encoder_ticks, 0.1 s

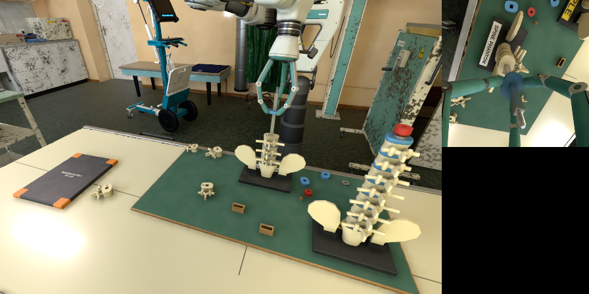R joints 104 31 -100 95 -91 82 -110, 564 -64 1006, 20 -4 -98, 97 -10 20, 30, tips 0 -26 199, 17 9 199, -17 8 199. Torso joints 371. Base. Camera 1201 1 1253, -80 -30 -52, -34 94 -1
3233,2406,907,3128,1009,2987,791,30,0,-26,199,17,9,199,-17,8,199,371,0,0,2048

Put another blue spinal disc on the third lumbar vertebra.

3218,2415,865,3226,873,2921,911,15,0,-19,198,14,6,198,-15,5,198,368,0,0,2048
